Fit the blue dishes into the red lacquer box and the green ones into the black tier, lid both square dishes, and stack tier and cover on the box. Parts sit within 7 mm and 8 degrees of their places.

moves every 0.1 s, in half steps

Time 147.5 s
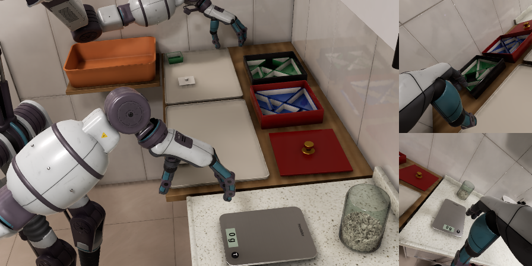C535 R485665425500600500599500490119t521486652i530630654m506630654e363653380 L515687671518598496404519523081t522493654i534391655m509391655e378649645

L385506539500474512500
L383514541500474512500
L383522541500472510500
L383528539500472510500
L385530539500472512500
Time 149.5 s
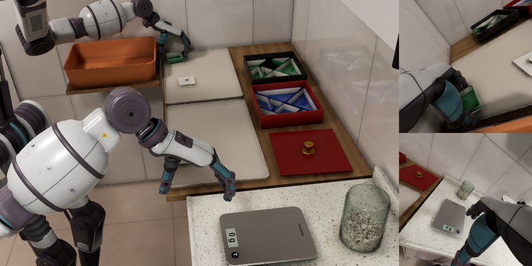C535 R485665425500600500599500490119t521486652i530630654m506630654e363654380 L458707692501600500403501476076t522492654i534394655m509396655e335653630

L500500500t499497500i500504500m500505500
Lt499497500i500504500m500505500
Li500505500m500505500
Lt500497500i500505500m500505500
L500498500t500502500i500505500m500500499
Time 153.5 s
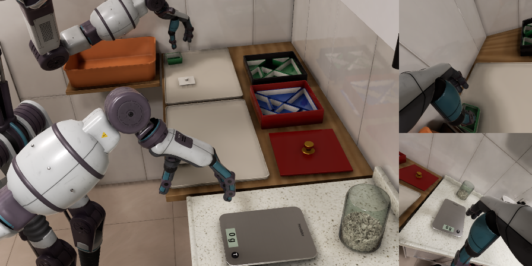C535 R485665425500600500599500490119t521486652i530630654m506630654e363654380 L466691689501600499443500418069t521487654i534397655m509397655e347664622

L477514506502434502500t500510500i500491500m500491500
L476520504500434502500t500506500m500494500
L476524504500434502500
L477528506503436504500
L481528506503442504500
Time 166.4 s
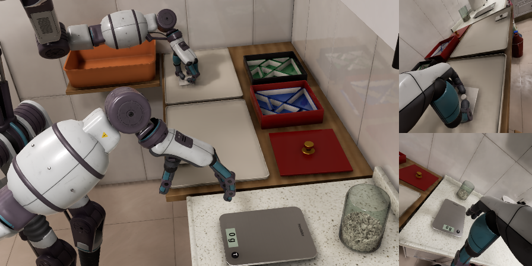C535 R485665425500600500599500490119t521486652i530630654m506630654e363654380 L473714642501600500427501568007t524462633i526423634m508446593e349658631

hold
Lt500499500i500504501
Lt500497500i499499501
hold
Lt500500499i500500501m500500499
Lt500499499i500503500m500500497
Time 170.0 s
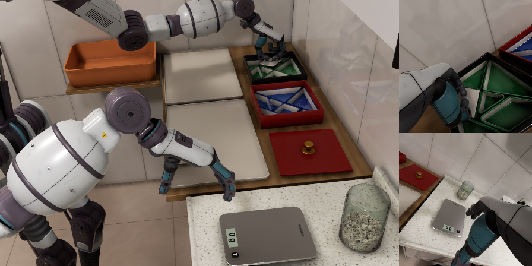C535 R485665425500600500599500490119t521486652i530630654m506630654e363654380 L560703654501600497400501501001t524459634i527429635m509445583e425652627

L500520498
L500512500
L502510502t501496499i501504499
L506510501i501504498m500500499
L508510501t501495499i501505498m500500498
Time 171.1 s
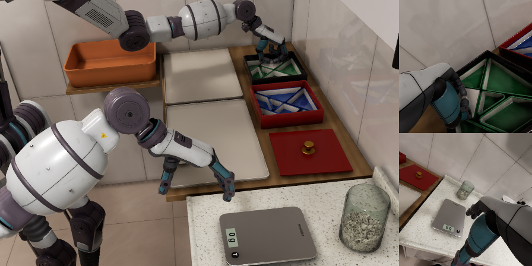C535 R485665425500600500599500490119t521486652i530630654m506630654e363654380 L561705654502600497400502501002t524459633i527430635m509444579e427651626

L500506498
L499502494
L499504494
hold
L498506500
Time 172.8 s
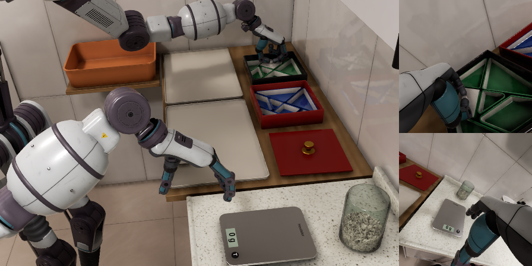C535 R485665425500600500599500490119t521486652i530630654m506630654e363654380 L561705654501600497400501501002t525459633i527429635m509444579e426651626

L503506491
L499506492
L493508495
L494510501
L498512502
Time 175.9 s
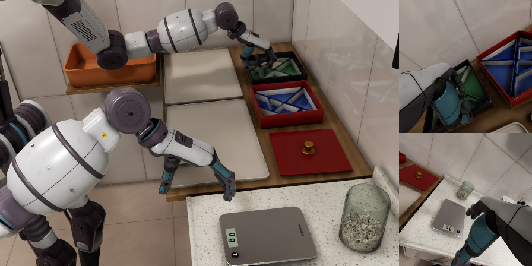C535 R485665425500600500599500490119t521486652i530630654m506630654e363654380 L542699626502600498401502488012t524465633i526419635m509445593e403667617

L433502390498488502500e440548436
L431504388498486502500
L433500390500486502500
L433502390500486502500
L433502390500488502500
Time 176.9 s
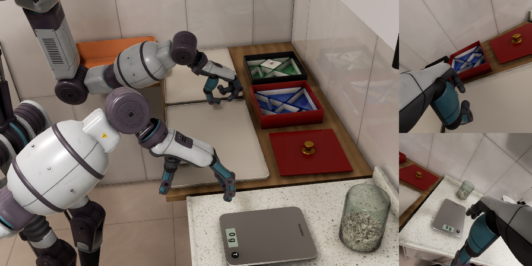C535 R485665425500600500599500490119t521486652i530630654m506630654e363654380 L505699569503600499407502463012t524465633i526419635m509445593e373683589

L433502390501488504500e477500498
L433506388500486502500e486498501
L433512388500486502500e489500494
L433516388500488502500e499502492
L433522388499488504500e504504487
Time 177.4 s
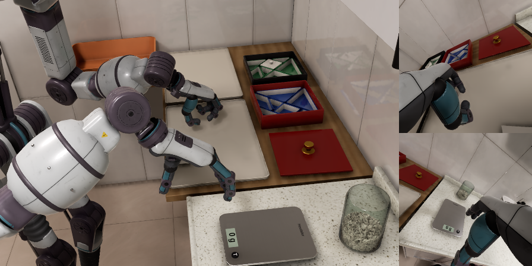C535 R485665425500600500599500490119t521486652i530630654m506630654e363653380 L489700544503600499412502453012t524465633i526419635m509445593e368683588

L434526392499488504500e507506482
L442524401500488502500e515506481
L448526414500490502500e517506483
L462520438500492502500e511506480
L477514461
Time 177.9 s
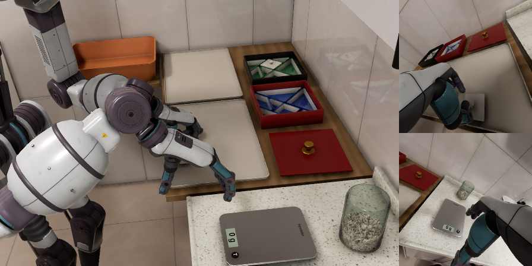C535 R485665425500600500599500490119t521486652i530630654m506630654e363654380 L473706519502600500417502444012t524465633i526419635m509445593e370684583

L491508483
L497504494
hold
hold
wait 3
L500498502
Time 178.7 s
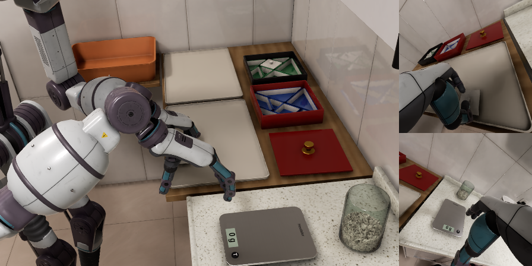C535 R485665425500600500599500490119t521486652i530630654m506630654e363654379 L471708516502600500418501443012t524465633i526419635m509445593e370684581

hold
hold
hold
L500520500500500502500t500497500i500503500
L500538500t500495500i500505500
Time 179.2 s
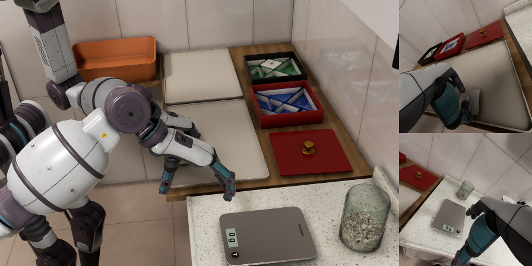C535 R485665425500600500599500490119t521486652i530630654m506630654e363654380 L471709516501600500418501443011t524464633i526420635m509445593e370684581

L500538500
L500524498i501505500
Li501505500
Lt499499500
L498506500t500498500i500498501
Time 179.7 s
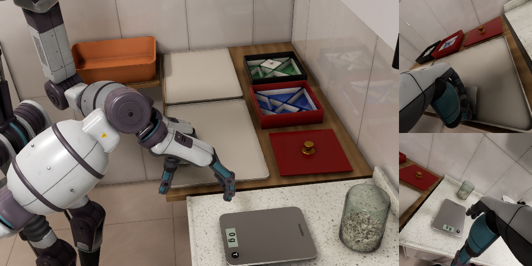C535 R485665425500600500599500490119t521486652i530630654m506630654e363654380 L471714516501600500418501443003t524459633i527426634m509445593e368684581

Lt500500499i499499500
L498504500t501498499i500502500m500500497
L500498500t500497499i500504499m500501496
L500482502
L507462503t500495499i501505499m500500496e516500501
L525440514500506500500i501504499m500500496e538498509
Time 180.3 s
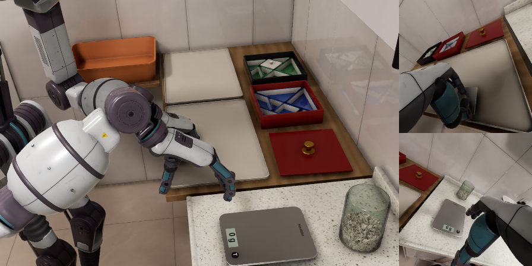C535 R485665425500600500599500490119t521486652i530630654m506630654e363654380 L471710516501600500418501443001t524459633i527428634m509446589e369684582

L547430526500512500500t501496499m500500496e555496521
L573446546500518502500t500497499i500502499m500500496e568492537
L596466558500522502500i500503499m500500496e574486552
L610486568500526500500t500496498i500504498m500500496e573478564
L616494569498528500500t501495498m500500497e570472571
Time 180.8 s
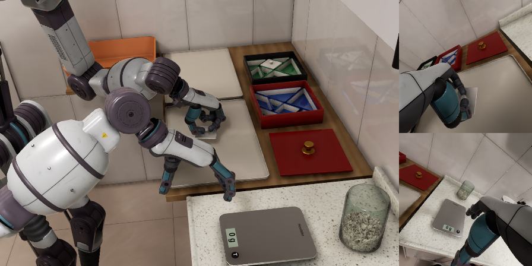C535 R485665425500600500599500490119t521486652i530630654m506630654e363654380 L495698529500600501408500460001t524459633i527428635m509446581e387681592

L616500571498530500500i501505498m500499497e568468571
L616500571498528498500t501494498e567464567
L616500571500528498500m500498498e565460566
L619498572500528498500i501505498m500499499e566456559
L619500572498528498500e565454555
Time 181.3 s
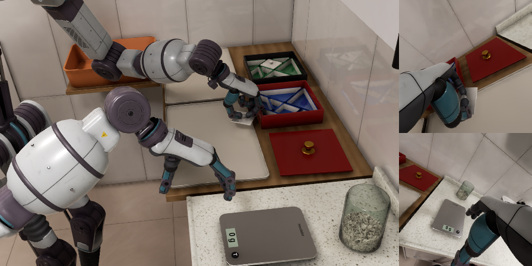C535 R485665425500600500599500490119t521486652i530630654m506630654e363653380 L523698545499600501402500483002t524458633i527428635m509444578e406671608

L617502573498528498500
L616502571497528496500
L616500571497528496500
L605500564498526498500
L591500555498522498500
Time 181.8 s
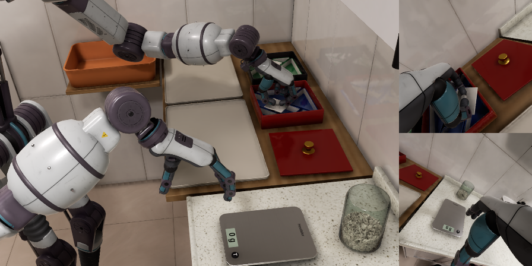C535 R485665425500600500599500490119t521486652i530630654m506630654e363654380 L555698563499600500400499510002t524458633i527428635m509444578e425659617

L564500539498516498500
L539500525499510496500
L516502511
L505502503
Lt501497498i500504498
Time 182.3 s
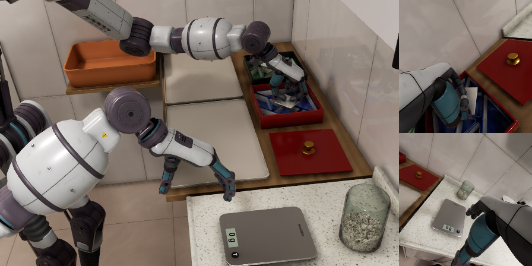C535 R485665425500600500599500490119t521486652i530630654m506630654e363654380 L563698568501600500401501516002t524458633i527428635m509444578e432654618

L500500500t501498499i500503499m500501502
Lm500501503
L496506501500496500500m500501504
L494510499498492500500
L496518499
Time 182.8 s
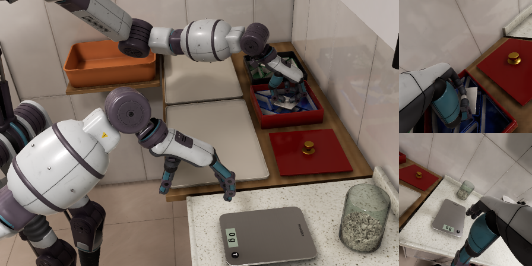C535 R485665425500600500599500490119t521486652i530630654m506630654e363654380 L562700568501600499401501513002t525459633i527428635m509445582e431655617

L500522500
L500524500
L500524500
L500518500
L500512500
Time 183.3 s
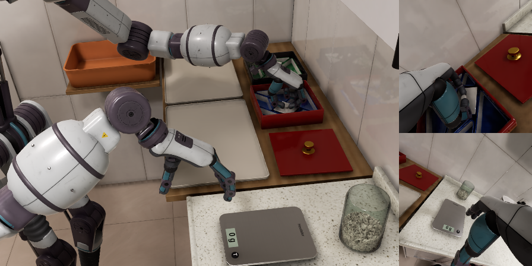C535 R485665425500600500599500490119t521486652i530630654m506630654e363654380 L562706568500600499401500512002t525459633i527428635m509445583e430657616

L504506499
L506504501
L508502501
L506502501
hold
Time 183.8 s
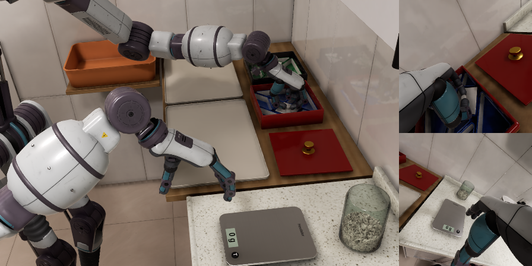C535 R485665425500600500599500490119t521486652i530630654m506630654e363654380 L563706568501600499401501513002t525459633i527428635m509445583e431657615

L500502500
L500504498
L502504498
L502502498
hold
hold
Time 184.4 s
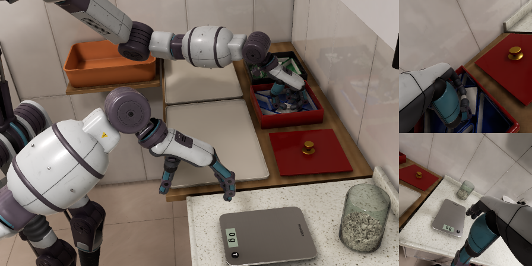C535 R485665425500600500599500490119t521486652i530630654m506630654e363654380 L564707568501600499401501513002t524460633i527428635m509445583e431657614

Lt500499499i500501499m500500501
Lt500500501i500501500m499500500
Lt500501500i500499500m500500499
Lm500500499
Lt500501500i500498500
Lt501501500
Lt500506500i499494500m500500501
Lt500508501i498490500m500500505
Lt499506500i498490500m500500507
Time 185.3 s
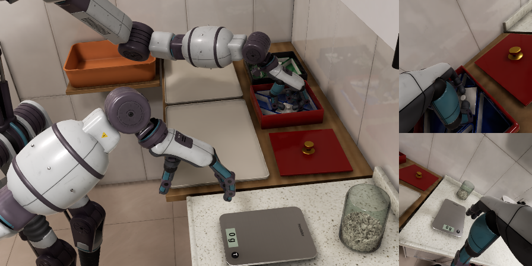C535 R485665425500600500599500490119t521486652i530630654m506630654e363654380 L564707567501600499401501513013t524466634i526420635m508446585e431657614

Lt500502500i499492501m500500507
L500494500t500499499i500497500m500500507
L500482500i500501500m500500504
L502466500t500496499i501505499m500500499
L502450500t500495498i501507498m500501496
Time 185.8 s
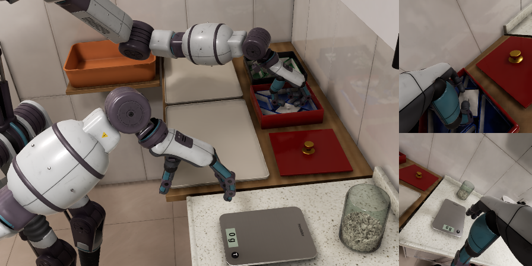C535 R485665425500600500599500490119t521486652i530630654m506630654e363654380 L564702567501600499401501512012t524465633i526419634m508446591e431656615

L500448500t500499501i500501501m500500501
L500456502t500501500i500500501m500500502
L500472500t500503501i500498501m500499503
Lt500501500i500499500
Lm500500501
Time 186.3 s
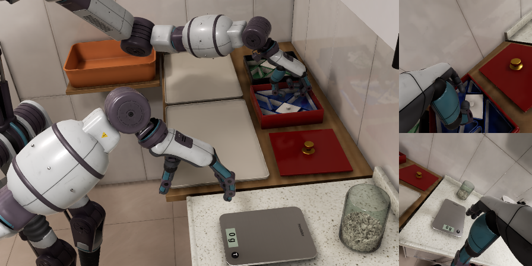C535 R485665425500600500599500490119t521486652i530630654m506630654e363654380 L564694567501600499401501512012t524465633i526419635m508445593e433654617

hold
hold
L500496500
L500492500
L500488502
L500490500
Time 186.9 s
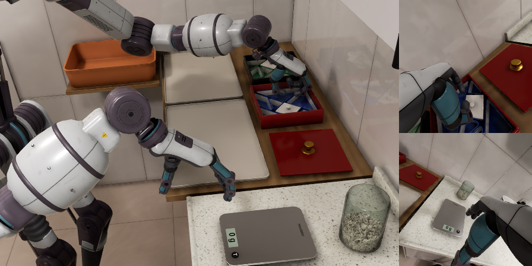C535 R485665425500600500599500490119t521486652i530630654m506630654e363654380 L564693567501600499401501513012t524465633i526419635m508446593e433654617

L500494500
hold
hold
B500501502
B502506510
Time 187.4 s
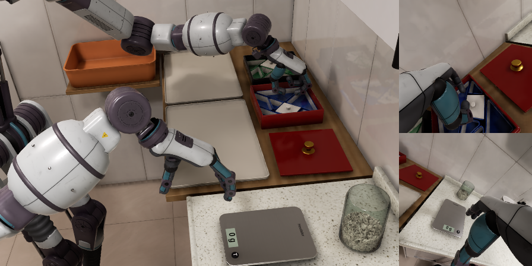C535 R485665426500600500600500490119t521486652i530630654m506630654e363654380 L563692568501600499401501512012t524465633i526419635m508446593e433654618

B504512520
L503502504500500500500 B506519531
B508525540
L503504506 B509530548
B509534553
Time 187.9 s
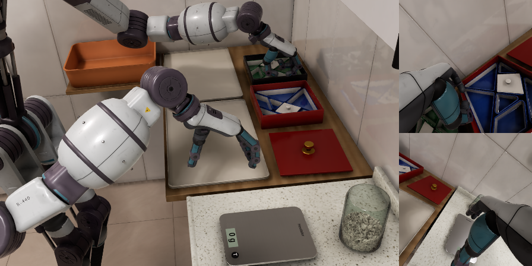C535 R503665455500600500600500504119t521486652i530630654m506630654e385654390 L561692606501600500400501498012t524465633i526419635m508446593e426653635

B510536557
B510536559
B510535558
B510534555
B509531550
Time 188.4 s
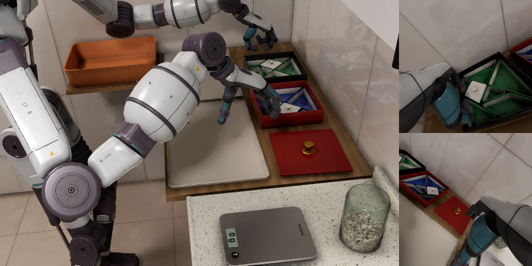C535 R522665503500600500597500525119t521486652i530630654m506630654e420654415 L547692663501600499403501478012t524465633i526419635m508446593e409653663

B508527544
B506522536
B505516526
B503509515
hold
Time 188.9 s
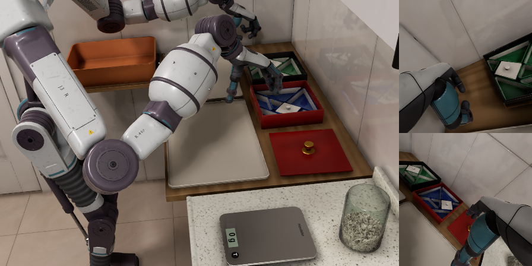C535 R527665527500600499594500534119t521486652i530630654m506630654e437654432 L536692689501600499405501468012t524465633i526419635m508446593e397653677

hold
hold
hold
hold
hold
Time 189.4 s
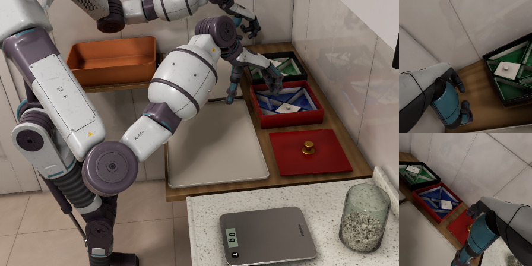C535 R527665526500600500594500534119t521486652i530630654m506630654e437654432 L536692688501600500405501468012t524465633i526419635m508446593e397653677

hold
hold
hold
Lt500502504i499497505m500500503
Lt500512514i500484516m499500519
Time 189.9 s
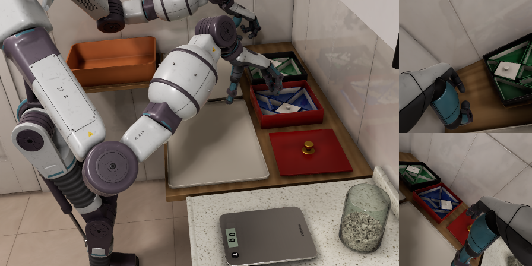C535 R527665526500600500594500534119t521486652i530630654m506630654e437654432 L536692688501600500405501468014t524466635i525416638m508446595e397653677

Lt500530520i502466520m498478546
Lt498541515i507459512m500438556
Lt500531507i506474503m501433540
Lt498519499i506490499m502452514
Li503495498m501480500
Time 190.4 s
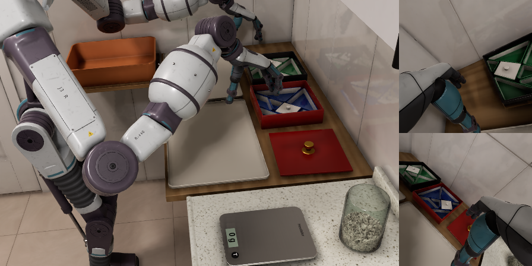C535 R527665526500600500594500534119t521486652i530630654m506630654e437654432 L536692688501600500405501468112t523509653i533374655m508379655e397653677

Lt498506498i502496499m501488499
hold
hold
Ri501500500
Ri502500500m502500500
Ri503500500m503500500
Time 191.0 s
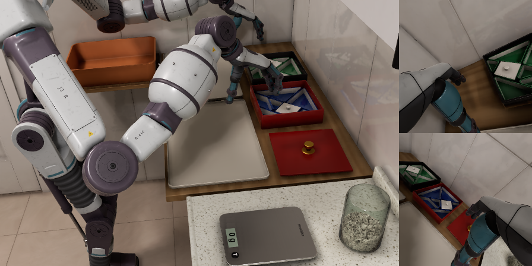C535 R527665526500600500594500534119t521486652i531629654m506630654e437654432 L536692688501600500405501468119t522514652i534370654m509370654e397653677

hold
hold
Ri501500500
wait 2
R504500511500494500500t500501500i500496501m500499500 L504500497500506500500t500493501i500501500m500501500
R511502528500488500500t500504501i500493501m500495500 L507500495500514500500t500490502i500504501m500505500
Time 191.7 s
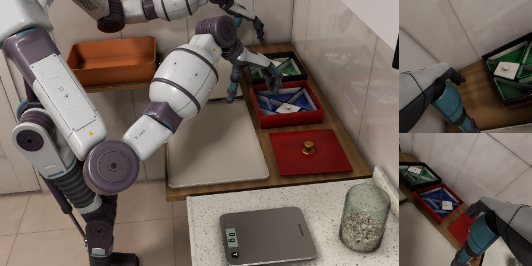C535 R527665528500600500593500537119t521487652i533627654m509630654e438654432 L537692688501600500404501471118t522510652i534373655m509370654e397653677

R522510557500478500500t500507501i500490501m500492500 L512500490500528500500t500488501i500507500m500508500
R531518582500468500500t500509501i500490500m500490500 L518502485500540500500t500489500i500507499m500510500
R539526603500458500500t500511501i500490500m500490500 L523504482500552500500t500489500i500507499m500511500
R545532614500452500500t500511500i500490500m500489500 L527502479498560500500t499489500i500507499m500511500
R546538620502450500500t500511500i500490500m500489500 L528500477498562500500t499489500i500509500m500511500
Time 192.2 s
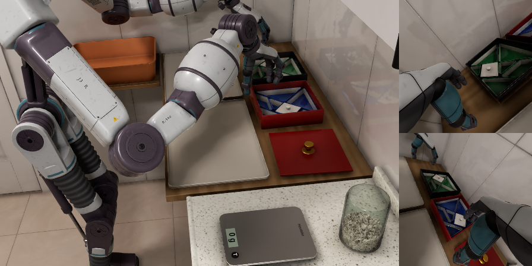C535 R537671552500600499575501566090t522502653i533610655m509614654e451653446 L542692683500600501401500514086t521493653i533386654m509386654e402647682

R546542622502450500500t500511500i500489500m500489500 L528500477498562500500t500488500i500510500m500511500
R548546621502450500500t500510500i500489500m500489500 L528500477498562500500t500488500i500511500m500511500
R548546621502448500500t500511500i500489500m500489500 L528498477498562498500t500490500i500511500m500511500
R548548621504448499500t500510500i500489500m500489500 L528498475498562498500t500492500i500511500m500511500
R548546621504450499500t500510500i500489500m500489500 L528500475498562500500t500492500i500511500m500511500
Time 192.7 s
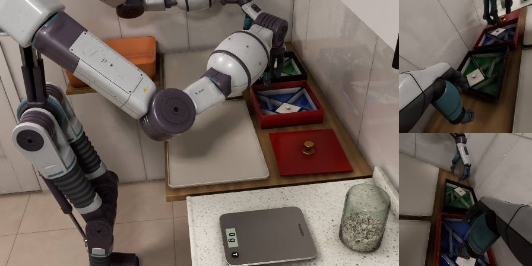C535 R550683584499600499537501593057t522518653i533593655m509597655e468646473 L549692677502600501424501565054t521477653i533403655m509404654e418641680

R546544618502452498500t500509500i500489500m500489500 L528500477498560502500t500492500i500511500m500511500
R544538612502454498500t500509500i500489500m500489500 L528500477498556502500t500492500i500511500m500511500
R540532598502460498500t500510500i500494500m501489500 L525500479500554502500t500491500i500511500m500511500
R534526587502464500500t500510500i500494500m501494500e531430629 L522500478500554500500t500491500i500511500m500506500
R527520570502472498500t500510500m500495500e530422610 L523500480500552500500t500498500i500501500m500501500
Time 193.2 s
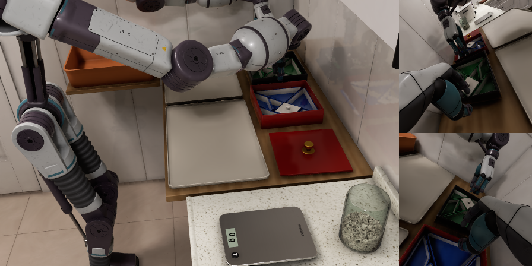C535 R561692610499600500499500600028t522532654i533580655m509582655e480632508 L555692671502600500465501594025t521465653i533420655m509418654e440632672

R521514549500480498500t500504500m500496500e521430584 L523504480500548502500i500501500m500501500
R513508526500488498500m500499500e512454555 L519504482500540502500t500499500i500502500m500504500
R506506509t500503499i500497499m500497499 L512506486503528504500t500499500i500502500m500501500
Rt500502500i500499500m500499500 L507500493502516502500t501494499i500503499m500502499
Lt500498500i500501500m500501500
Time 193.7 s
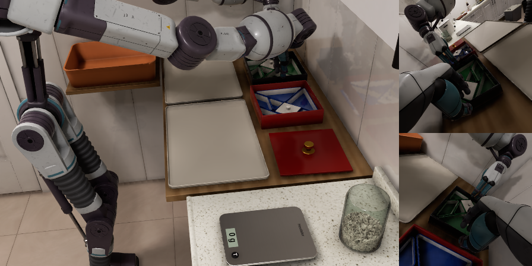C535 R563694615500600500492500600020t522537653i533577655m509578654e483621521 L559693667501600500491500600023t521464653i533421654m509420654e457622662

Ri500501500 Lt500498500i500501500
Lt500496499i500502500m500503500
Lt500501500i501500500m500500501
R500500500 Lt500501500i501500500m500500501
R496500503 L500502500i500499500m500499500
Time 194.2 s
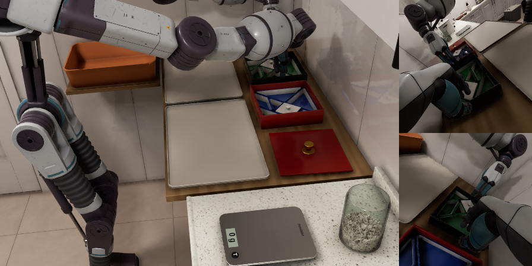C535 R563694616500600500492500600021t522537654i533578655m509578655e483621521 L559693668501600500491500600019t522462653i534422654m509422655e457622662

R493498505e503496495 L498502500
R493500505502498502500e505492493 L498502502500502502500
R495498505e505494495
Re502498498 L500502500
R500500502500500500500
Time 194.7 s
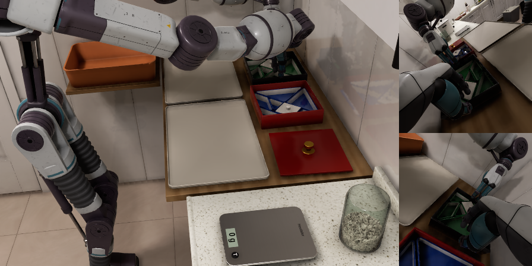C535 R562694617499600501491499600021t522537654i533578655m509578655e484620520 L559694668500600500492500600020t521462653i534421654m509421654e458621661

hold
hold
R498502500
Le496492511
Le495484517
